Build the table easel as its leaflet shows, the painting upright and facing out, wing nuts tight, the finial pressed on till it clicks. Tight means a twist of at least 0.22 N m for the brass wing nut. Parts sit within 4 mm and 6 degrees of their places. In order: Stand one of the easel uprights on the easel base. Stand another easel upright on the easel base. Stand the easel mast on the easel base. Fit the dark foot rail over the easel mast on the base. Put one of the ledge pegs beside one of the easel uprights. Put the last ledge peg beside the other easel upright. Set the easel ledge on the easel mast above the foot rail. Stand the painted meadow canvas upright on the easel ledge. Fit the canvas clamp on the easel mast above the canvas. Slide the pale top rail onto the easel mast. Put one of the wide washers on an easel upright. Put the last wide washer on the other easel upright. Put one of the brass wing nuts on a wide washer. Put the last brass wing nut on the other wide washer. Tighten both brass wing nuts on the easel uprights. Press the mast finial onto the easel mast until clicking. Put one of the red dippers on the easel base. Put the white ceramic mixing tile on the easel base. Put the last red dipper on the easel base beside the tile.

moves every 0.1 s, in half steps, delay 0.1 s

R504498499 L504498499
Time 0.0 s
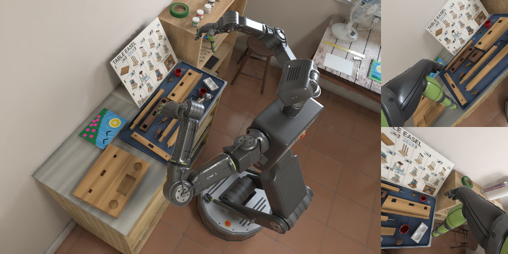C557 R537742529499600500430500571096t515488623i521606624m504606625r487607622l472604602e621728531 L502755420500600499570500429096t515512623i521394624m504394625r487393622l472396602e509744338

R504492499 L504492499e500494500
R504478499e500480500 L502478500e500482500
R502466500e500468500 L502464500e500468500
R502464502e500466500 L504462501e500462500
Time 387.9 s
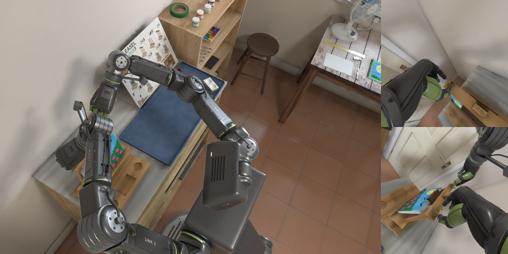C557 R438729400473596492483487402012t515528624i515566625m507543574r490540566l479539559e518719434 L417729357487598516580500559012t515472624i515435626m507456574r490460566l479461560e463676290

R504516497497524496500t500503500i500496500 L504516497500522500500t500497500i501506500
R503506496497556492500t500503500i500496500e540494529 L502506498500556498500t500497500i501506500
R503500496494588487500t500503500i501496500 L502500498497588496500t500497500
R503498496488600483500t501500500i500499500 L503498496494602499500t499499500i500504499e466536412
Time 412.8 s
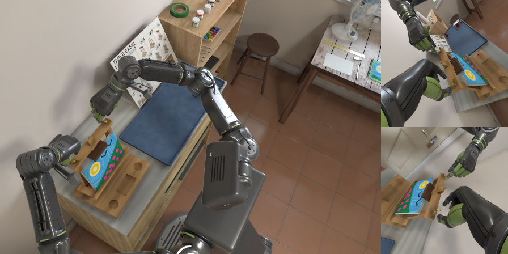C557 R438725400472596508447492415015t515526624i515568625m507543574r490540566l478539559e527711438 L417726357483598509459501409015t516474624i515432626m506457574r490459566l479461559e440710271

L500498500496408484500e514470472
L500496498502400484500
L500496500506398483500
L500498500508398481500e517464492
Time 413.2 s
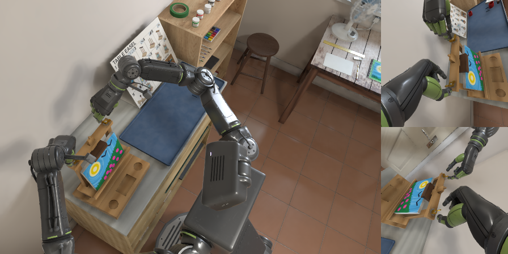C557 R438724400472596508447492415015t515526624i515568625m507543574r490540566l478539559e527711438 L417726357494600499526500403015t516474624i515432626m506456574r490459566l479461559e444703266

L500498500512398482500
L500498498516398486500
L501498496517398490500e518462518
L503498496515398492500
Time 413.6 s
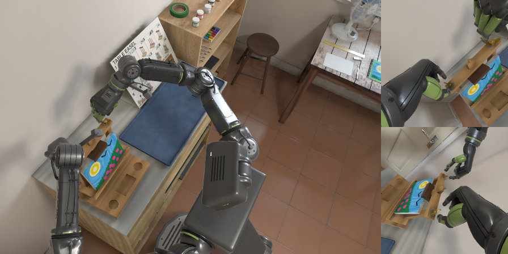C557 R438725400472596508447492415015t515526624i515568625m507543574r490540566l478539559e527711438 L417726357505600508586500449015t516474624i515432626m506456574r490459566l479461559e448695267

L506496497514398496500
L506498499512398500500e523458566
L504498501508398503500
L506498501504398501500e527470597
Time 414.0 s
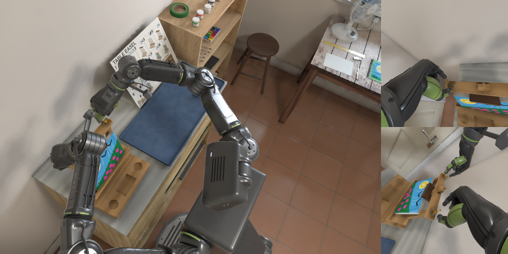C557 R438724400472596508447492415015t515526624i515568625m507543574r490540566l478539559e527711438 L417726357495598519597500524015t516474624i515432626m506456574r490459566l479461559e452686280

L506498501502422500500e527478581
L504496499500464502500
hold
hold
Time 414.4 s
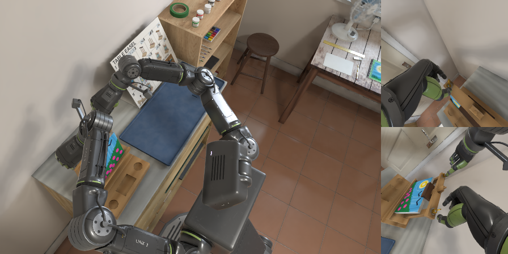C557 R438725401472596508447491416015t515526624i515568625m507543574r490540566l478539559e527711438 L417726358486598516577501564015t516474624i515432626m506456574r490459566l479461559e456683290

L501500496500500498500
hold
hold
hold
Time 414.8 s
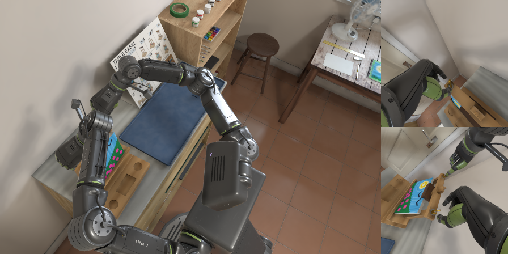C557 R438724400472596508447492415015t515526624i515568625m507543574r490540566l478539559e527711438 L417726357487598516577500564015t516474624i515432626m506456574r490459566l479461559e456683290

hold
L499498496
hold
hold
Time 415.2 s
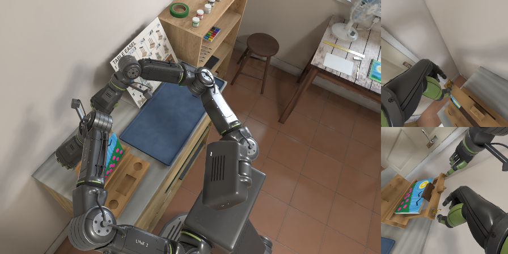C557 R438725400472596508447491415015t515526624i515568625m507543574r490540566l478539559e527711438 L417726357487598516577500564015t516474624i515432626m506456574r490459566l479461559e456683290

hold
L504516497t500495500i500506500
L505532495500502500500
L503530496500510500500t499495500i500506500
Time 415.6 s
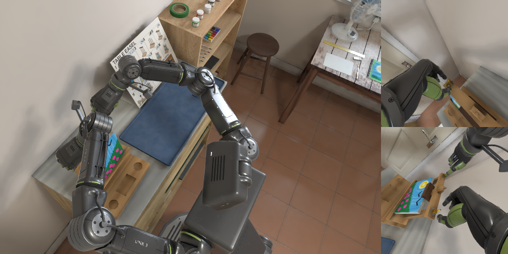C557 R438725400472596508447491415015t515526624i515568625m507543574r490540566l478539559e527711438 L417730357487598516577500563010t516471624i515436626m506456574r490459566l479461559e454685290

L501518496500524500500t499496500i500506500
L501506496500554500500t500499500i501506500e487510445
L500500498498586498500i500503499
L500500498494600497500t498492498i502510497m500500499r500500499
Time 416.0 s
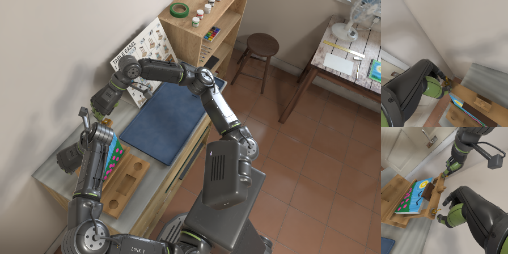C557 R438725401472596508447491415015t515526624i515568625m507543574r490540566l478539559e527711438 L417732357494598518596500529008t521470625i515438627m506456574r490459566l479461559e451688278

L498500500492594499500t496487496i503515495m500500497r500500497l501499498e481536430
L500498502496560501500t495484495i503517494
Lm500500497r500500497l501499497
L504498501500506500500m500500497r500500497
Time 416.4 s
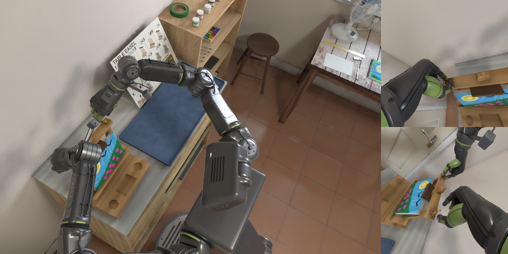C557 R438725400472596508447492415015t515526624i515568625m507543574r490540566l478539559e527711438 L417732356502599516599501485005t525467624i515439626m506456571r490459563l479460557e449692269

Lm500500497r500500497l500500498
Lm500500497r500500497l500500498
hold
Lm500500497r500499497l500499498
hold
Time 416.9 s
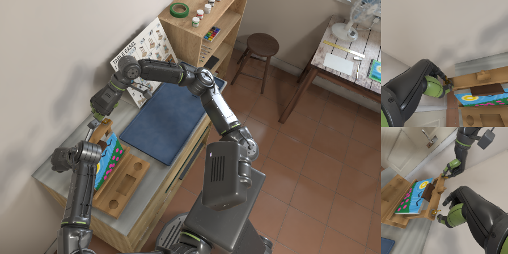C557 R438725400472596508447492415015t515526624i515568625m507543574r490540566l478539559e527711438 L417732356502599515599501484004t525466624i515439626m507456567r490459560l479460554e449692268

Lm500500497r500499498l500499498
hold
Lm500499498r499499498l500499498
L504498501502496498500t494489497i503516495r499499499
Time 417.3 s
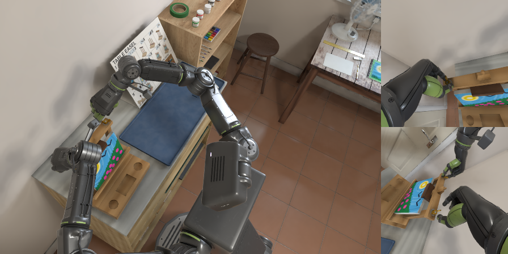C557 R438725400472596508447492415015t515526624i515568625m507543574r490540566l478539559e527711438 L417732356502599515599501485004t525466624i515439626m507455564r490458557l478459552e449692269

L506498501504474497500t493495499i502509497m500500502r500501502l500500501
L506496499506454499500t491503500i500499499m500501505r500502506l501502505
L506496499506448501500t491508501i500493500m500501506r500501505
L504496499506446501500t492508501i499492500l500501503e512478545
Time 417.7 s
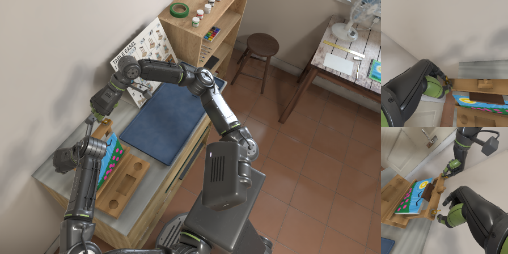C557 R438725400472596508447492416015t515526624i515568625m507543574r490540566l478539559e527711438 L417732356497598519599500514007t519469624i515437625m507456568r490460561l479460555e450689274

L502498500504444501500t494508500i499493500r500500502l500500502
L504488497502446502500t498503500i500498500m500500502r500500502
L504462497500454500500t501500500r500500502l500500502
L504446499500466500500i500501500m499500502r500500502
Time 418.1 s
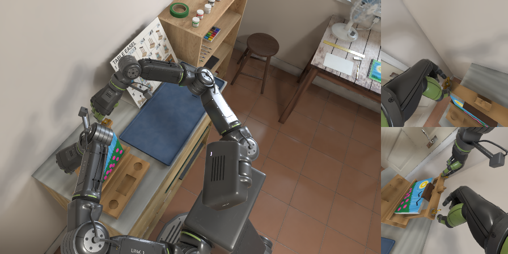C557 R438725400472596508447492415015t515526624i515568625m507543574r490540566l478539559e527711438 L417729357489598518586500551017t514475625i515431626m507456571r490459564l478460557e454685285

L504464499500482500500t501499500m499500502r500500502l500500502
Lm500500502
Lm500500502
Lm500500502l501501501
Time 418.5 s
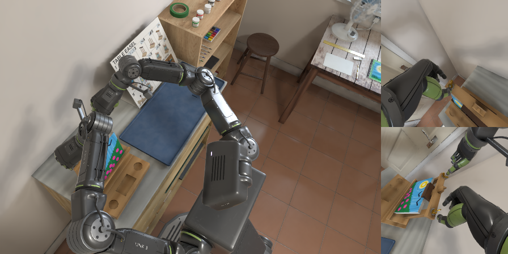C557 R438725400472596508447491415015t515526624i515568625m507543574r490540566l478539559e527711438 L417724357488598517581500558016t515474625i515432626m506456573r490459565l478460559e455683288

hold
hold
R520502517496502501500t499498500i500502500
R541506539494504499500
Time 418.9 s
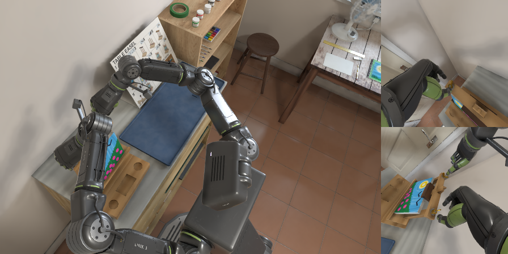C557 R439725402472596507447491416016t515525624i515569625m507543574r490540566l478539559e528712439 L417725356488598517581500558016t515474625i515432626m506456574r490459566l479461560e455683288

R558510557492506497500t500498500e557518537
R567512566491508495500e567520538
R568518570491508495500e567526534
R568524570491508495500e566530530
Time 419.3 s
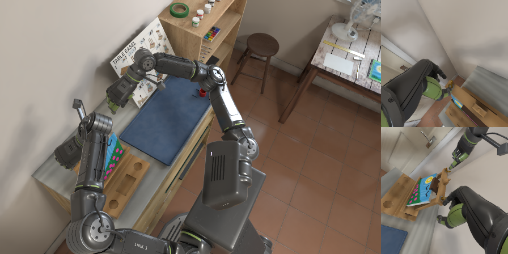C557 R453728416474597502442487420018t515523624i515570626m507544574r490540566l478539559e543716448 L417725357488598517582500558016t515474625i515432626m506456574r490459566l479461560e455683288

R568530570491508495500e568530525
R566532570493508495500e563528520
R563536568493508493500e560526514
R563538566495506493500 Le504496501
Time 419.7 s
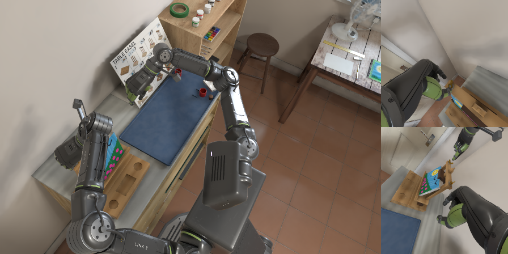C557 R467736432478598498436484425018t515523624i515570626m507544574r490540566l478539559e558723453 L417725357488598517582500558016t515474625i515432626m506456574r490459566l479461560e455684288

R563544566495506495500
R563544564495508495500
R561546563497508492500
R563550562499506494500
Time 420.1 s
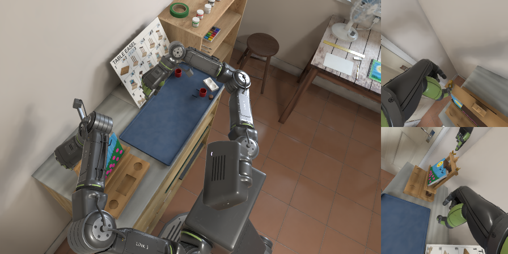C557 R481747448483598496432485429018t515523624i515570626m507544574r490540566l478539559e571729454 L418724357488598517582500558016t515474625i515432626m506456574r490459566l479461560e456683288

R562550560499506494500
R564550558499508494500
R564550558499508494500
R564552556499506494500
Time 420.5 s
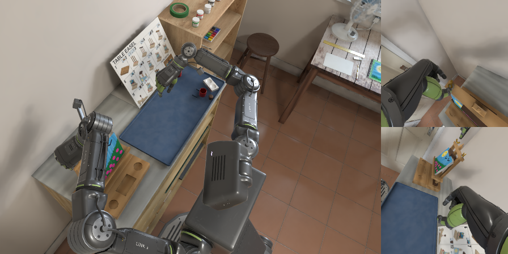C557 R495759462486599495427487433018t515523624i515570626m507544574r490540566l478539559e582733453 L417725357488598517582500558016t515474625i515432626m506456574r490459566l479461560e456683288

R566552554499506494500
R568550554501508494500
R568550554501508494500
R570552553501506494500
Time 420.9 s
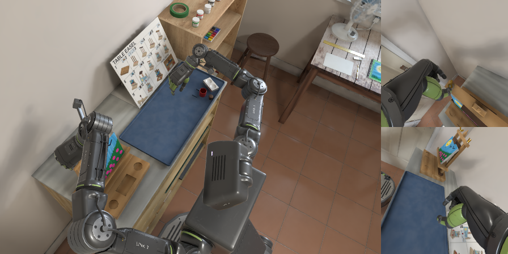C557 R510771475490599496423490437018t515523624i515570626m507544574r490540566l478539559e590735451 L417725357488598517582500558016t515474625i515432626m506456574r490459566l479461560e456683288

R569550551501506494500
R571550549501508494500
R573548549501508496500
R573548549503508496500
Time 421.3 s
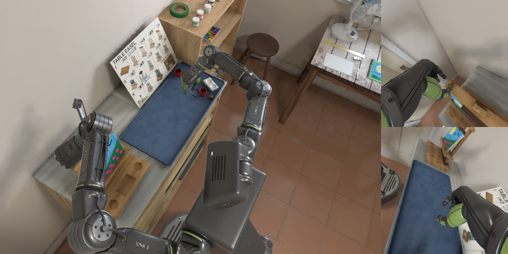C557 R526782487494600496420493441018t515523624i515570626m507544574r490540566l478539559e595736450 L417725357488598517582500558016t515474625i515432626m506456574r490459566l479461560e456683288

R575548549503508496500
R575546547501508496500
R576544544501508494500
R572542543503506494500e485506506
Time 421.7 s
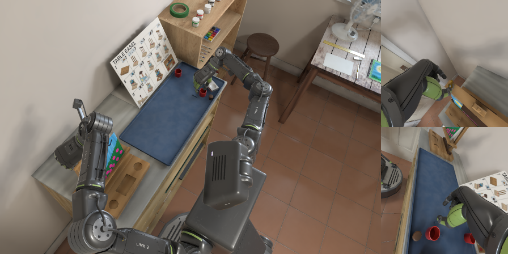C557 R542793498497600498416496446018t515523624i515570626m507544574r490540566l478539559e595738450 L417724357488598517582500558016t515474625i515432626m506456574r490459566l479461560e456683287

R561536536503506496500e481504507
R550526530504506497500
R537518519502504498500
R526510511
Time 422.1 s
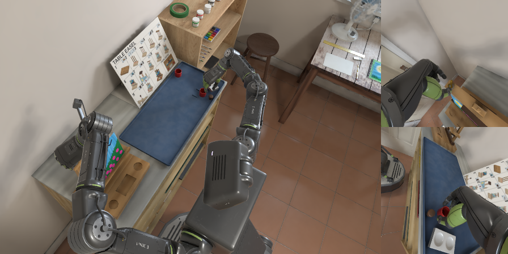C557 R554800506499600499414499450018t515523624i515570626m507544574r490540566l478539559e591739451 L417725357488598517582500558016t515474625i515432626m506456574r490459566l479461560e455683287

R510502503
R504498497
hold
hold
